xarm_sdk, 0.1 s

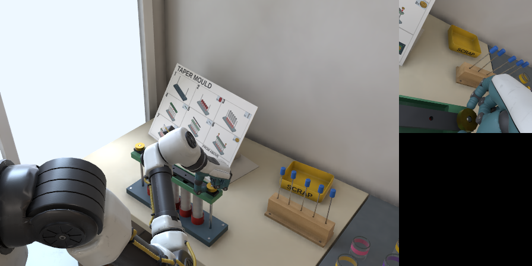R 429 -451 948, 0 0 -100, 35 -94 0, 19, tips 16 23 106, 17 70 108, 7 43 67, -10 40 60, -22 41 54. Base. Camera -426 -314 1729, 82 -10 -56, -11 -99 1
arm.set_servo_cartesian([428.6, -451.1, 948.5, 180.0, 0.1, 20.6])
arm.set_gripper_position(164)
arm.move_thumb(16.4, 22.9, 106.3)
arm.move_index(17.0, 69.7, 107.5)
arm.move_middle(6.7, 43.2, 67.4)
arm.move_ring(-10.0, 40.1, 60.0)
arm.move_little(-22.1, 41.1, 53.6)
base.move(0.0, 0.0, 0.0)

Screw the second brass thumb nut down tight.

arm.set_servo_cartesian([429.3, -452.5, 948.6, 180.1, 0.1, 49.0])
arm.set_gripper_position(170)
arm.move_thumb(16.2, 23.5, 106.4)
arm.move_index(17.0, 70.1, 107.4)
arm.move_middle(6.2, 43.4, 73.0)
arm.move_ring(-10.1, 40.1, 61.8)
arm.move_little(-22.0, 40.4, 56.7)
base.move(0.0, 0.1, 0.0)
